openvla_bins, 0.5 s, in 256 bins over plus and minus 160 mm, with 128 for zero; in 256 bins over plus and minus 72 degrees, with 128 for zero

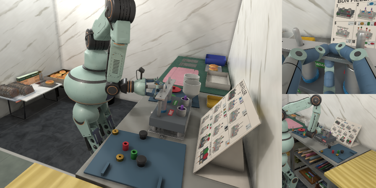R 113 -33 954, 100 2 5, 1 86 -51, 3, tips 0 -6 145, 6 3 146, -12 8 146. Base. Camera 543, 5 -91 -41

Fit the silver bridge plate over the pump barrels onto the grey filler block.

128 135 131 128 128 128 10 128 128 128 128 128 128 128 128 128 128 128 128
